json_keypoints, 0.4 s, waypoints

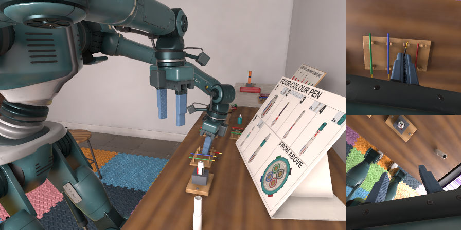R 401 22 210, 1 0 -100, 81 -59 0, 60. L 449 263 24, -23 5 -97, 15 99 1, 3. Base. Camera 569 -506 377, -29 92 -28, 96 30 -1
{"right": {"points": [399.8, 21.2, 330.3, 367.9, 45.2, 210.2, 433.1, -1.8, 210.4]}, "left": {"points": [476.0, 256.9, 140.8, 450.7, 273.7, 24.2, 447.2, 251.5, 23.9]}, "base": [0.0, 0.0, 0.000]}

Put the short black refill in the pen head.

{"right": {"points": [399.9, 21.2, 330.6, 368.1, 45.1, 210.5, 433.2, -1.9, 210.7]}, "left": {"points": [476.5, 256.8, 143.3, 450.9, 272.4, 26.7, 447.8, 252.7, 26.4]}}
